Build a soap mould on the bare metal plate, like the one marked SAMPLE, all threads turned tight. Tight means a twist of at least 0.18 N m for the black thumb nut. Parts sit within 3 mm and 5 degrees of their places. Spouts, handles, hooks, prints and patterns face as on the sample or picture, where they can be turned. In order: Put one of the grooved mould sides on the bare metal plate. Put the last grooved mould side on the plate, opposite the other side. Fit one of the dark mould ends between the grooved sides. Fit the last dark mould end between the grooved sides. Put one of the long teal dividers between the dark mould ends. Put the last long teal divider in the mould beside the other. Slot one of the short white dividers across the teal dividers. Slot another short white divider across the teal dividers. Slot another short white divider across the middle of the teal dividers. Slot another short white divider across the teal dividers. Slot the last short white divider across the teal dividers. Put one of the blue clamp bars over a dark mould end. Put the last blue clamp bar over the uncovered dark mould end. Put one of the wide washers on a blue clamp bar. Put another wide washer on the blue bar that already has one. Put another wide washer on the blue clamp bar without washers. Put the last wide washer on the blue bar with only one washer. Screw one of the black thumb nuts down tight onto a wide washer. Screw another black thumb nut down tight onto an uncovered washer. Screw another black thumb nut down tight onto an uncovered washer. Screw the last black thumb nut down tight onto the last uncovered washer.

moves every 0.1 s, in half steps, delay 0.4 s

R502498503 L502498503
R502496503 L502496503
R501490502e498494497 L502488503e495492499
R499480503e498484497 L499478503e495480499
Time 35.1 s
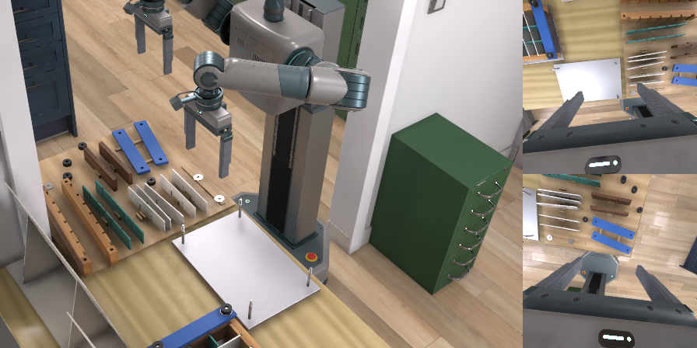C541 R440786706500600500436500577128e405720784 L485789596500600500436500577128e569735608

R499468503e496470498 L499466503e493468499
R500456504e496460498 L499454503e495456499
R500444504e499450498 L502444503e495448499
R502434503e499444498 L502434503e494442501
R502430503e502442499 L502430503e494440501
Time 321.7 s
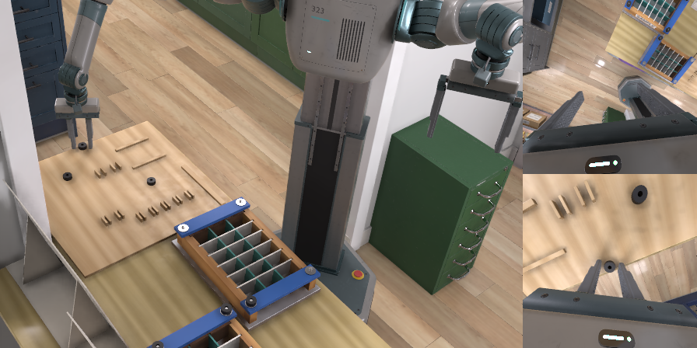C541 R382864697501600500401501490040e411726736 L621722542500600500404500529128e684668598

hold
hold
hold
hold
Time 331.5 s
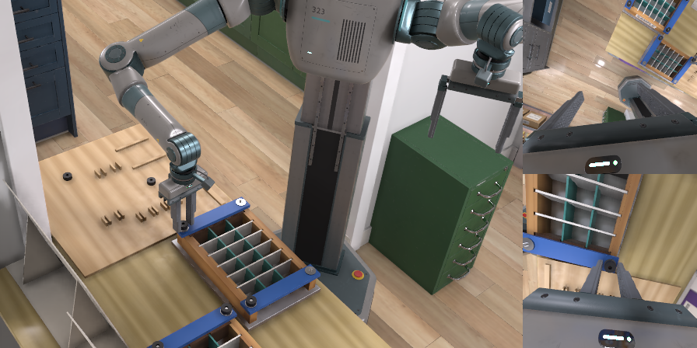C541 R471847596500600500435500424034e424763665 L621722542500600500404500529128e685668598

R501498503500344500500
R501498503500344500500
R501498503500388500500
R501498503500476500500
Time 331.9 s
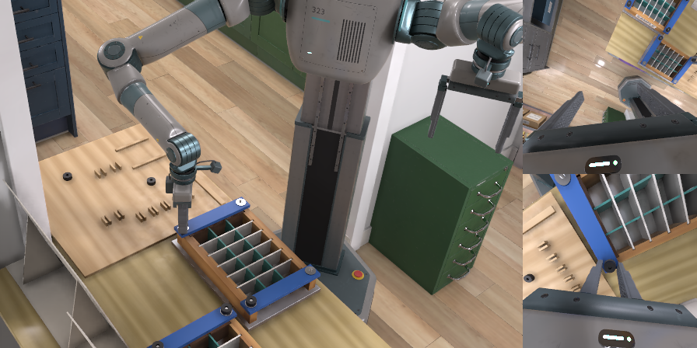C541 R470847596500600500514500401034e423759664 L621722542500600500404500529128e685668598

R501498503500564500485
R501498503500622500500
R502498501500646500500e505522507
R501498503500654500500
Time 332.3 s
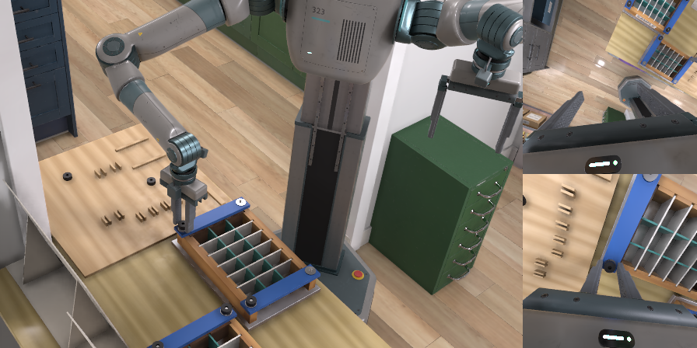C541 R470847596500600500577500436034e422754662 L621722542500600500404500529128e685668598

R501498503500654500494
R501498503500656500500
R501498503500656500500
R501498503500656500500e507526508
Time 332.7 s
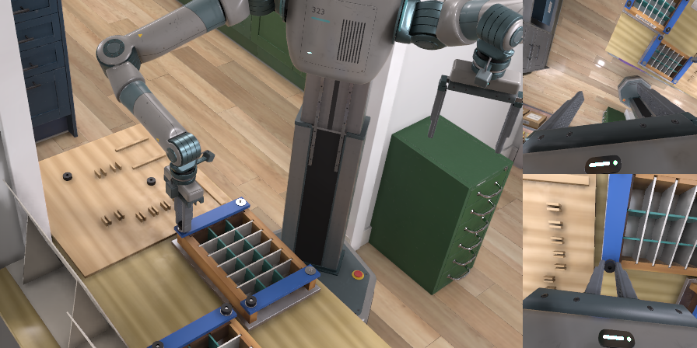C541 R470847596500600500548500412025e423757663 L621722542500600500404500529128e685668598

R501498503500654500500
R501498503500654500500
R501498503500654500500
R501498503500658500500
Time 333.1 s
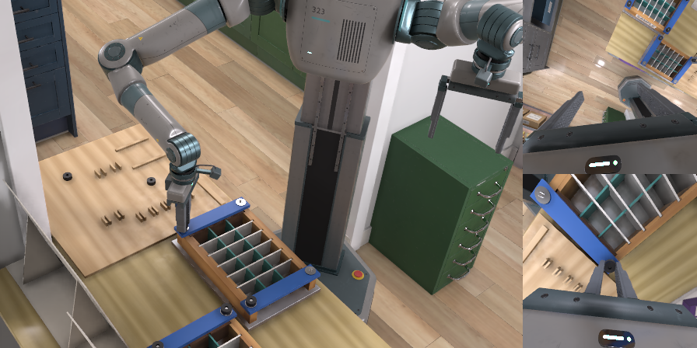C541 R470847596500600500466500406025e423761665 L621722542500600500404500529128e685668598

R501498503500660500500e512530507
R501498503500662500500
R502498504500662500500
R502498504500662500500
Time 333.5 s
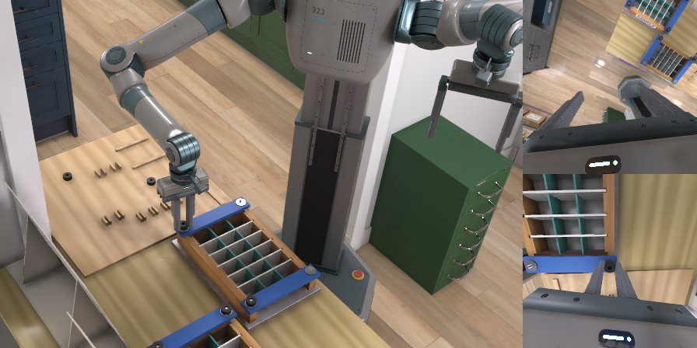C541 R470847596500600500407500463025e424765667 L621722542500600500404500529128e685668598

R502498504500660500500
R502498504500624500500e514526503
hold
R502498504500532500500
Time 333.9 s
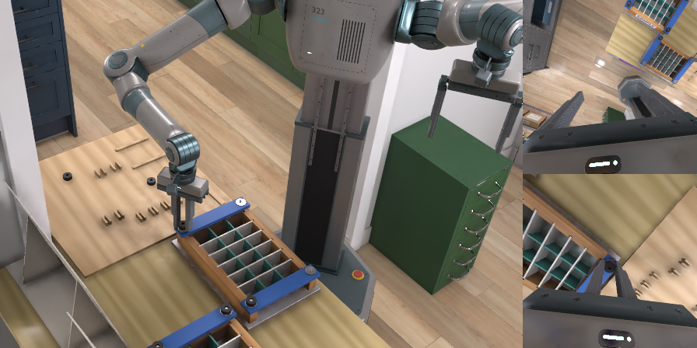C541 R470847596500600500412500548025e426770669 L621722542500600500404500529128e685668598

hold
hold
hold
hold
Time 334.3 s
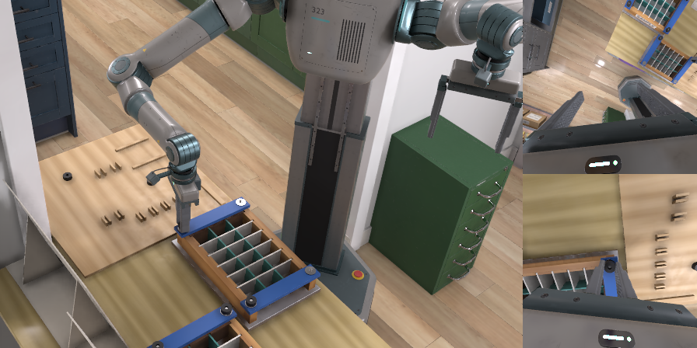C541 R470847596500600499463500593025e428775670 L621722542500600500404500529128e685668598

R502498504502450501510
R503498502502400501500
R502498501500358500500
R500498500500344500500
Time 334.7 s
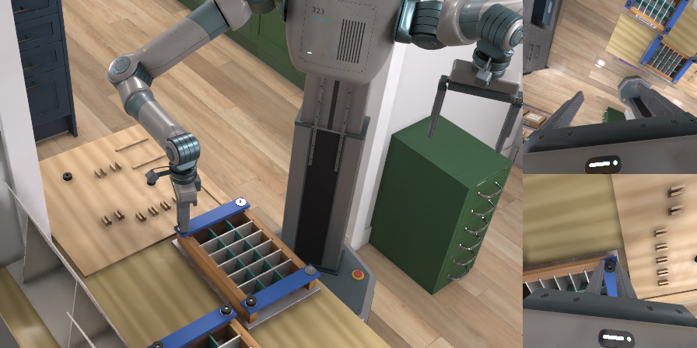C541 R470847596500600499471501596025e428775670 L621722542500600500404500529128e685668598

R499498502500340500500
R499498502500338500500e489464482
R499498502500340500500
R499498502500342500500
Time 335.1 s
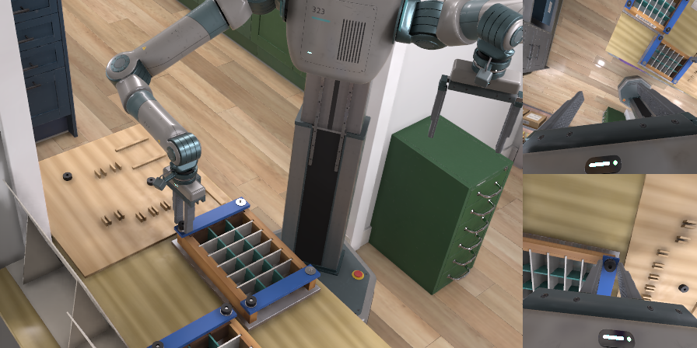C541 R471847596500600500428500569035e427773669 L621722542500600500404500529128e685668598

R501498503500344500500
R501498503500344500500
R501498503500344500500e494468483
R501498503500344500500
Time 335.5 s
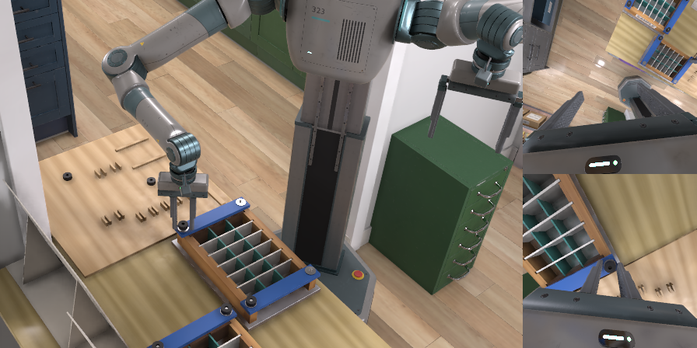C541 R470847596500600500401500489035e425767667 L621722542500600500404500529128e685668598

R501498503500344500500
R501498503500346500500
R501498503500346500500
R501498503500346500500
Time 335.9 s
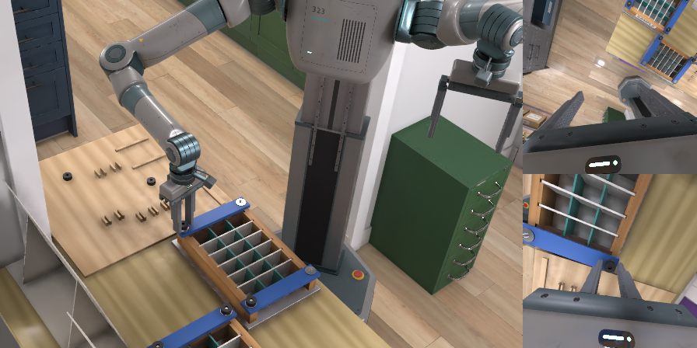C541 R470847596500600500443500418035e424763666 L621722542500600500404500529128e685668598

R499498502500344500500e497470482
R499498502500344500500
R499496502500388500500
R501498503500476500500
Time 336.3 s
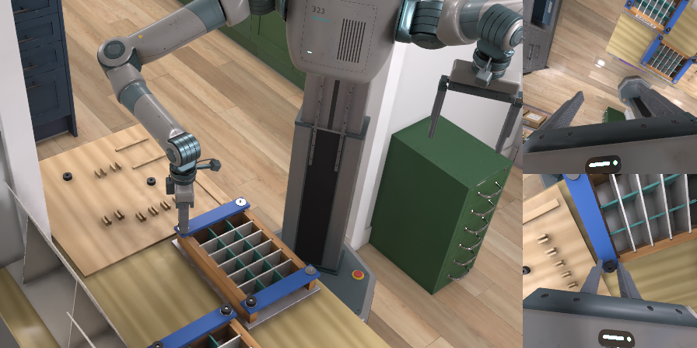C541 R470847596500600500524500403035e423758663 L621722542500600500404500529128e685668598

R501498503500564500483
R501498503500622500500
R501498503498646499500
R501498503500654500500
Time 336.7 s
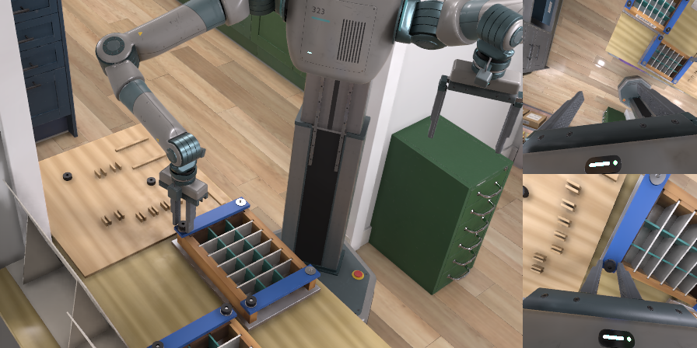C541 R470847596500600500582500442035e422754661 L621722542500600500404500529128e685668598

R501498503500654500492e507526508
R501498503500654500500
R501498503500654500500
R501498503500656500500
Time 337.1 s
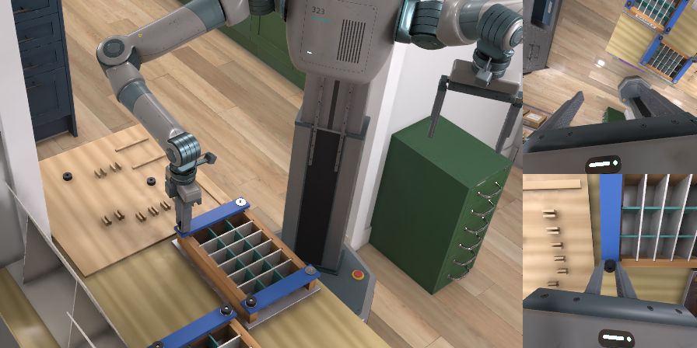C541 R470847596500600500548500412025e422757663 L621722542500600500404500529128e685668598

R501498503500656500500e508526507
R501498503500656500500
R501498503500656500500
R501498503500658500500
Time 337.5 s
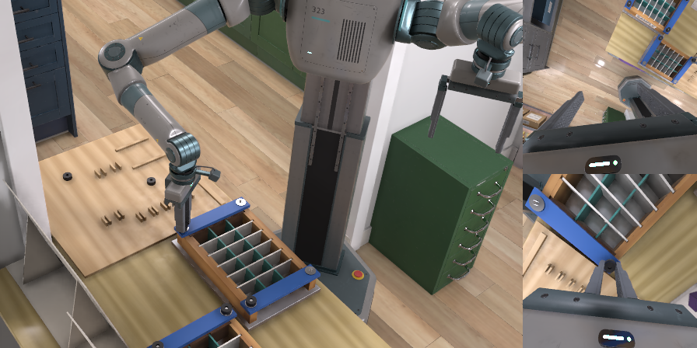C541 R470847596500600500466500406025e423761665 L621722542500600500404500529128e685668598

R501498503500660500500
R501498503500660500500e515532506
R501498503500662500500
R501498503500662500500
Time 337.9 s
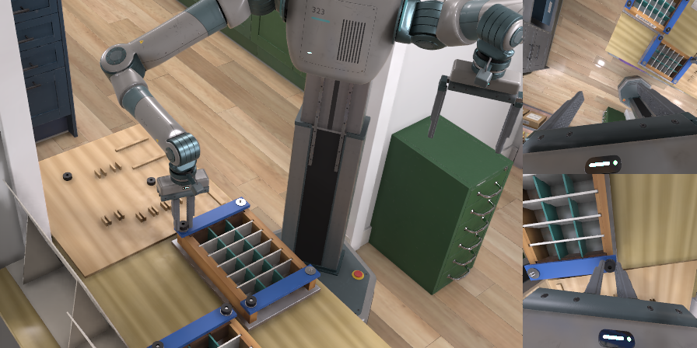C541 R470847596500600500404500474025e424765667 L621722542500600500404500529128e685668598

R501498503500660500500
R501498503500624500500
hold
R501498503500532500500
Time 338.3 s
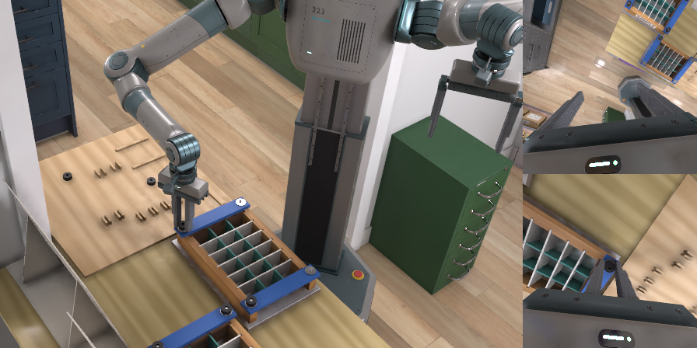C541 R470847596500600500418500558025e426770669 L621722542500600500404500529128e685668598

hold
hold
hold
R501498503500452500510e494484490
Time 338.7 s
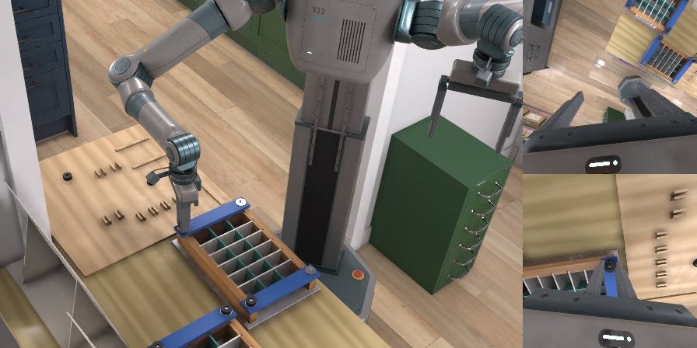C541 R470847596500600500468500595025e428776670 L621722542500600500404500529128e685668598

R501498503500402500500
R501498503500360500500
R500498500500344500500
R502498501500338500500
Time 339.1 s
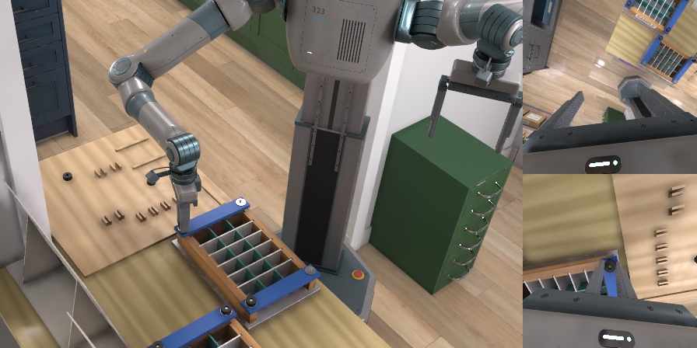C541 R470847596500600500470500596025e429776671 L621722542500600500404500529128e685668598

R501498503500338500500e489464482
R501498503500340500500
R499498502500342500500
R501498503500344500500
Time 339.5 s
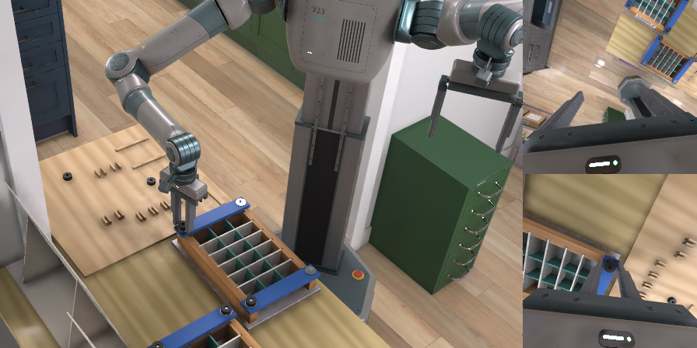C541 R470847596500600500415500552035e427772669 L621722542500600500404500529128e685668598

R499498502500344500500
R501498503500344500500e494470483
R501498503500344500500
R501498503500346500500
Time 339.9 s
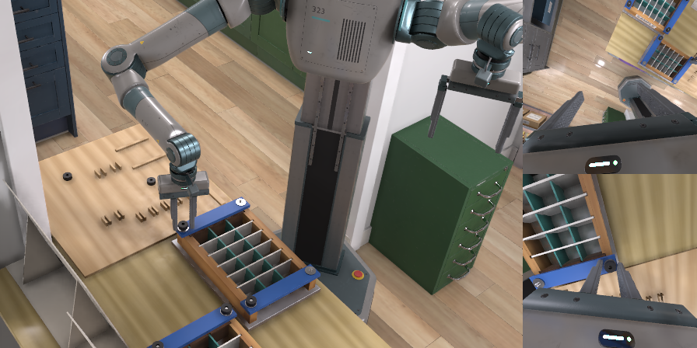C541 R470847596500600500405500468035e425766667 L621722542500600500404500529128e685668598

R501498503500346500500
R501498503500346500500
R501498503500344500500
R499498502500344500500e497468482
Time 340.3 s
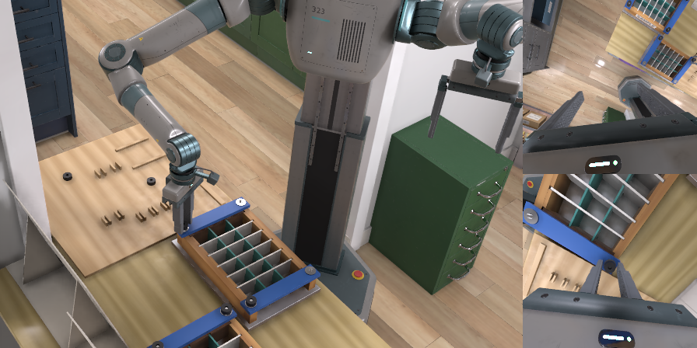C541 R470847596500600500462500407035e423761665 L621722542500600500404500529128e685668598

R499498502500344500500
R499496502500388500500
R502498501500476500500
R501498503500564500483
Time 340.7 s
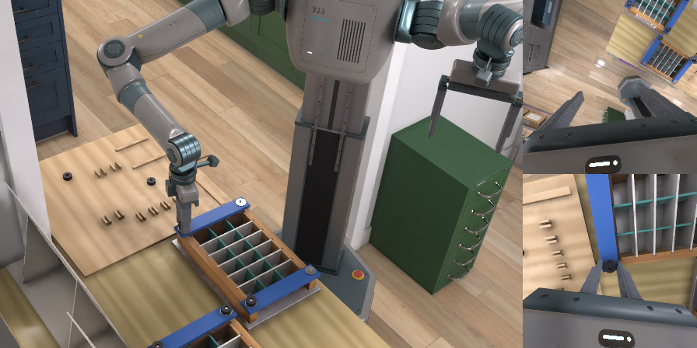C541 R471847596500600500544501410035e423758663 L621722542500600500404500529128e685668598

R502498501500622500500
R501498503500646500500
R501498503498654499500
R501498503498656499500
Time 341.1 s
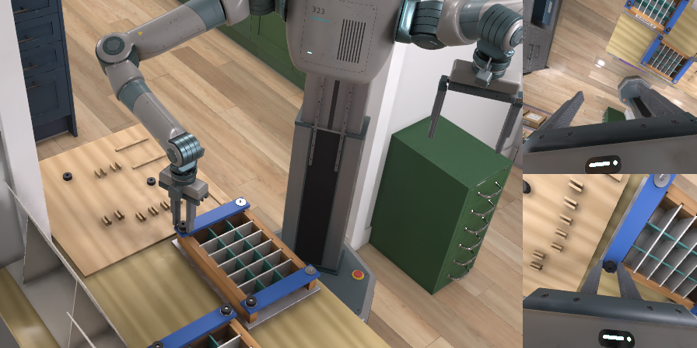C541 R470847596500600500582501442035e422754661 L621722542500600500404500529128e685668598

R501498503500656500492e507524508
R501498503500656500500
R501498503500654500500
R502498501500654500500
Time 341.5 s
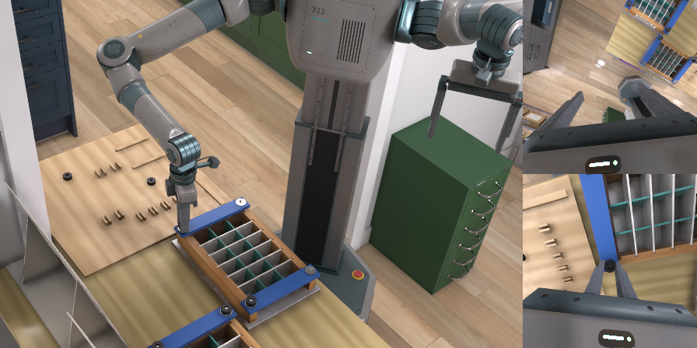C541 R470847596500600501529501404025e423758663 L621722542500600500404500529128e685668598

R502498501500654500500
R502498501500656500500e510528506
R501498503500658500500
R501498503500660500500
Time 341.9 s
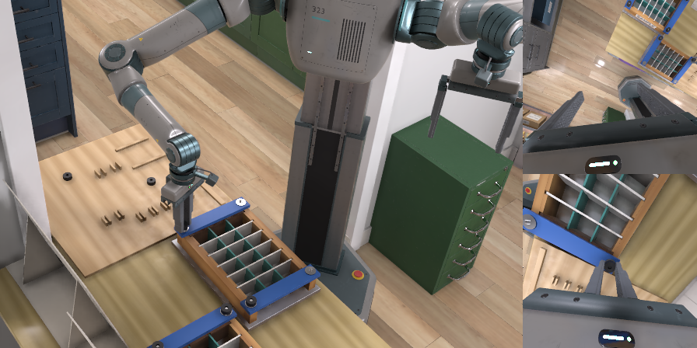C541 R470847596500600500447500415025e423762665 L621722542500600500404500529128e685668598

R501498503500662500500
R501498503500662500500
R501498503500662500500e515534506
R501498503500660500500
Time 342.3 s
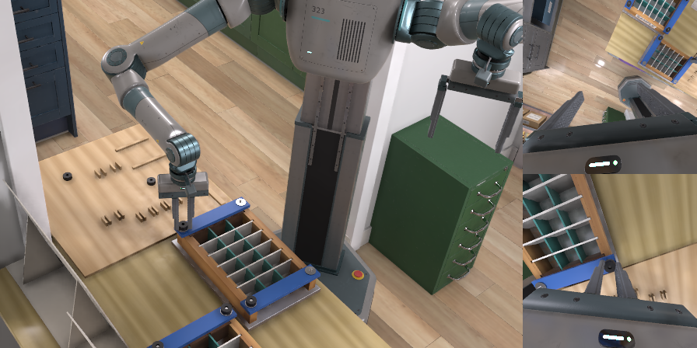C541 R470847596500600500401500484025e425766667 L621722542500600500404500529128e685668598

R501498503500624500500
hold
R501498503500532500500
hold
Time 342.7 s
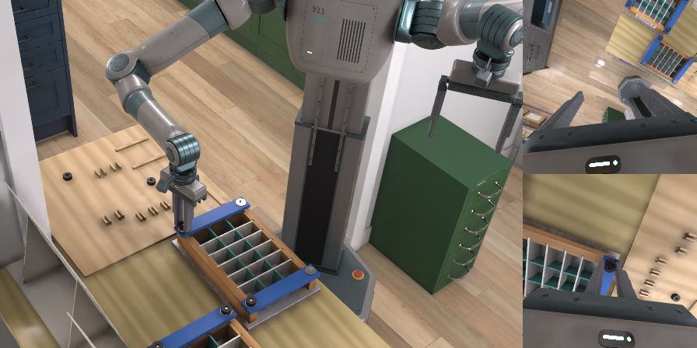C541 R470847596500600500433500574025e427772669 L621722542500600500404500529128e685668598

hold
hold
hold
R501498503500450500510
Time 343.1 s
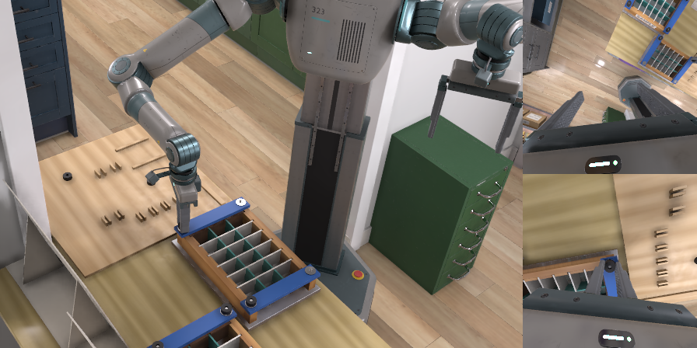C541 R470847596500600500470500595025e428775670 L621722542500600500404500529128e685668598

R501498503500402500500
R501498503500360500500e488466484
R500498500500344500500
R502498501500340500500
R501498503500338500500
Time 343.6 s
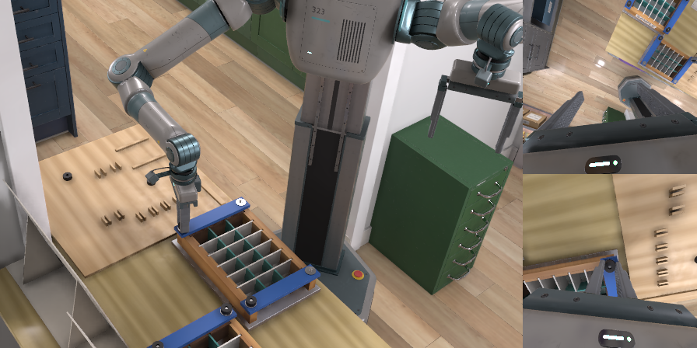C541 R470847596500600500467500594025e428775670 L621722542500600500404500529128e685668598

R499498502500340500500
R499498502500342500500e489466482
R501498503500344500500
R501498503500344500500
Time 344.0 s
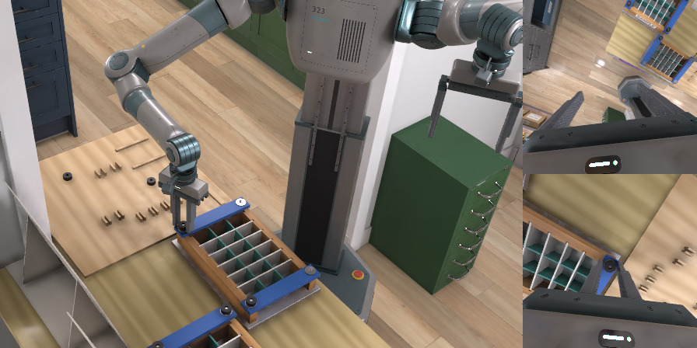C541 R471847596500600500409500542035e426770668 L621722542500600500404500529128e685668598

R501498503500344500500
R501498503500344500500
R500498500500346500500
R501498503500346500500e496470484
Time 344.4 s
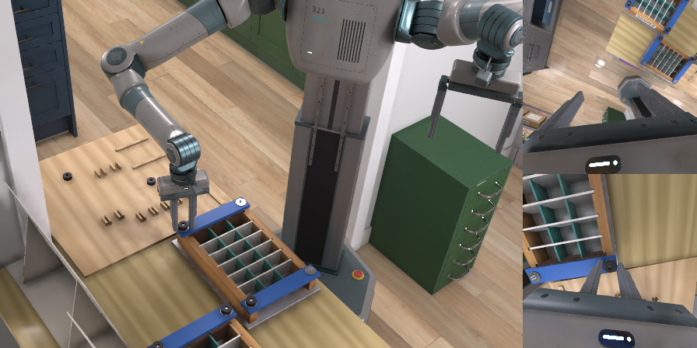C541 R470847596500600500409500458035e424765666 L621722542500600500404500529128e685668598

R500498500501346498500
R501498503501344498500
R501498503500344500500
R501496503498344499500
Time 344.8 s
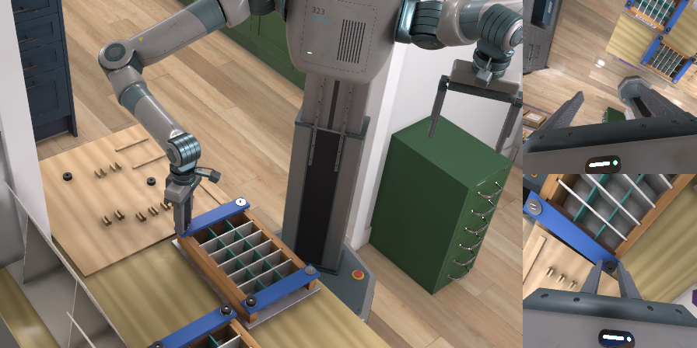C541 R470847596500600500462500407035e423761664 L621722542500600500404500529128e685668598

R501498503498388499500
R499498502500476500500
R501498503500564500484e503506499
R501498503500622500500
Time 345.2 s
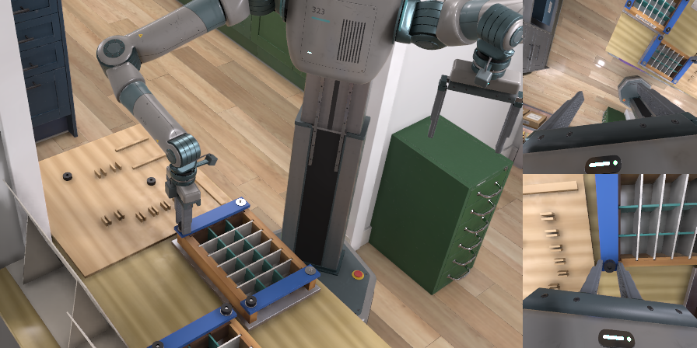C541 R470847596500600501554501416035e423756662 L621722542500600500404500529128e685668598

R501498503500646500500
R501498503500654500500
R501498503500654500492
R501498503500656500500
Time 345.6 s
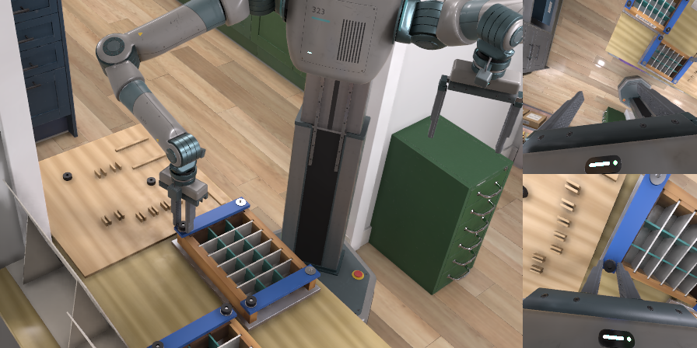C541 R470847596500600500578500437025e422755662 L621722542500600500404500529128e685668598

R501498503500654500500
R501498503500656500500e508526507
R501498503500654500500
R501498503500656500500
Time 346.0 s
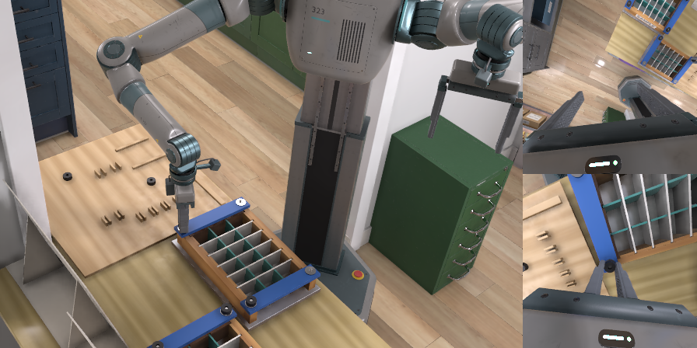C541 R470847596500600500508500400025e423759664 L621722542500600500404500529128e685668598

R501498503500656500500
R501498503500658500500
R501498503500660500500e512530507
R501498503500660500500
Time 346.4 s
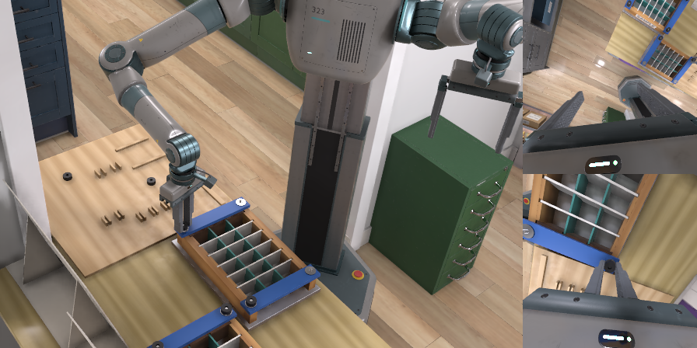C541 R470847596500600500430500428025e424763666 L621722542500600500404500529128e685668598

R501498503500662500500
R501498503500662500500
R501498503500660500500
R501498503500624500500e515526502
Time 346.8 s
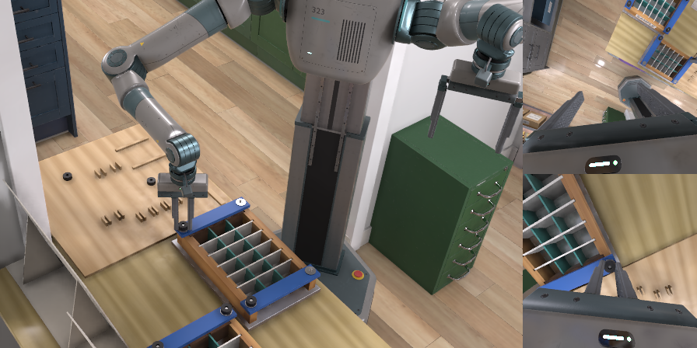C541 R470848596500600500400500506025e425768668 L621722542500600500404500529128e685668598

R501498503500574500500
R501498503500532500500
hold
hold
